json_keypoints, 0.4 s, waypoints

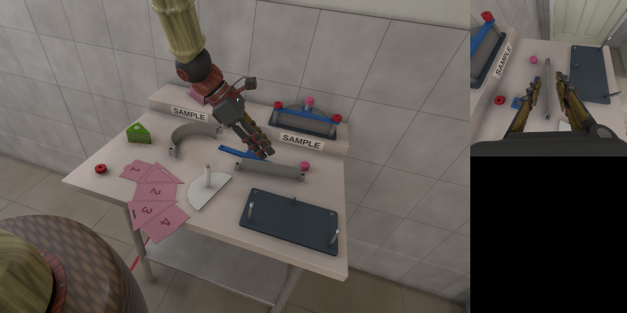R 617 -77 110, 32 -62 -72, -89 -46 1, 35. Camera 111 -290 515, 66 39 -64, 57 -82 8
{"arm": {"points": [579.1, -2.9, 196.1, 641.4, -64.7, 109.8, 592.7, -89.9, 110.1]}}

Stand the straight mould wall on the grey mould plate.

{"arm": {"points": [587.2, 6.9, 189.3, 648.6, -55.8, 102.9, 599.2, -79.8, 102.7]}}
